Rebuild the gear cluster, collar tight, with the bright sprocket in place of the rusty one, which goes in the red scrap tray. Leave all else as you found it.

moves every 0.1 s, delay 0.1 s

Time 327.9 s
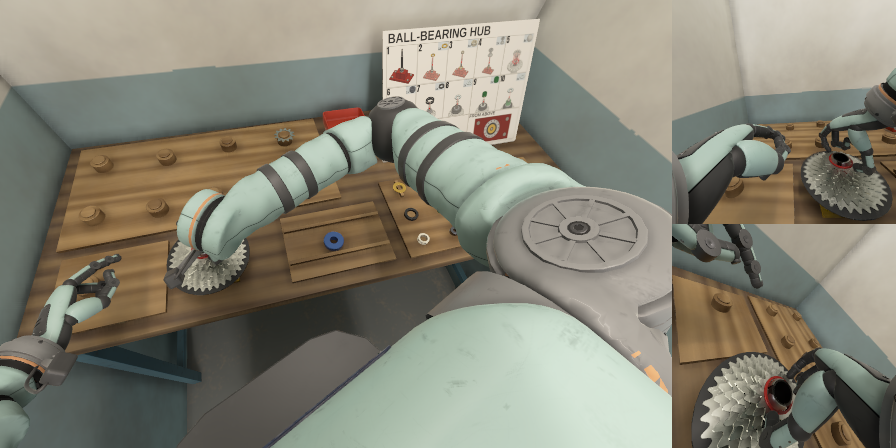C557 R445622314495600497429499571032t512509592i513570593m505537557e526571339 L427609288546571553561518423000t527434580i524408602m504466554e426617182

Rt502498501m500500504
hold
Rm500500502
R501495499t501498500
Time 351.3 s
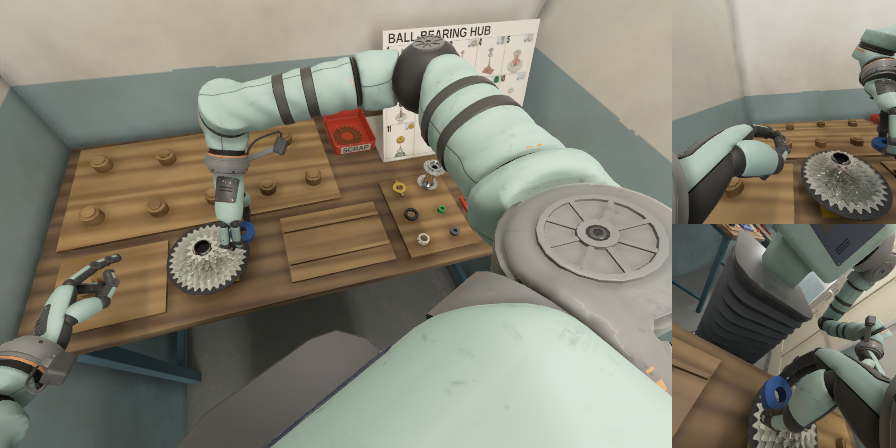C558 R463613318500600499497499400038t513514604i518565605m503565605e534553345 L427609288546571553561518423000t527434580i524408602m504466554e427617182

R476499493501463500500
R475500493501463500500e446496476
R476500494501463500500e448495472
R479501494501463500500
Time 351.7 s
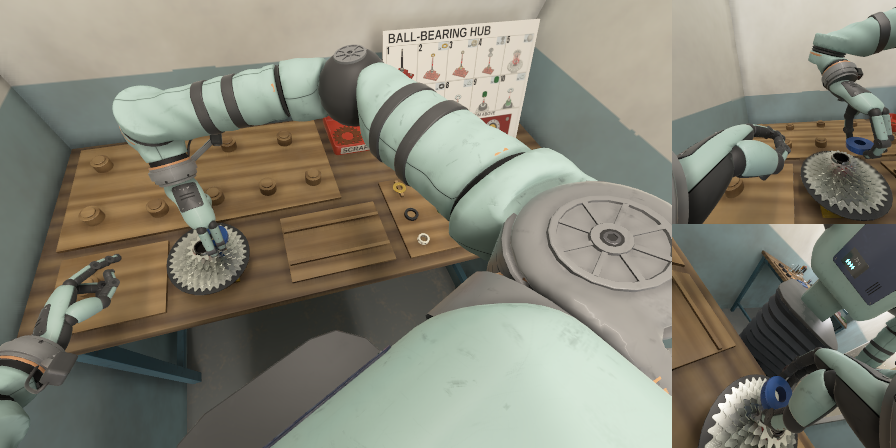C557 R450612315500600499557499418038t513514604i518565605m503565605e504553334 L427609288546571553561518423000t527434580i524408602m504466554e427617182

R483503495501464501500
R490504498501468501500
R497504500501473500500
R501504500501480500500
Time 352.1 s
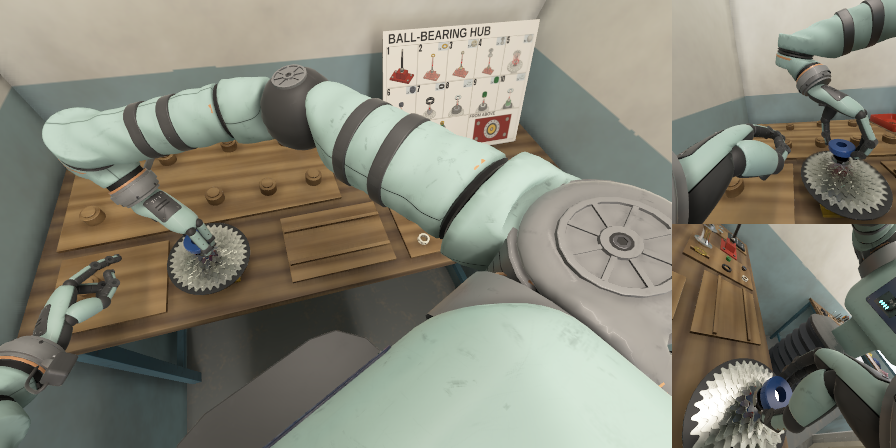C557 R445613314500600499587500451038t512514604i518565605m503565605e493553325 L427609288546571553561518423000t527434580i524408602m504466554e427617182

R502504500501487500500
R502502500501494500500
hold
hold
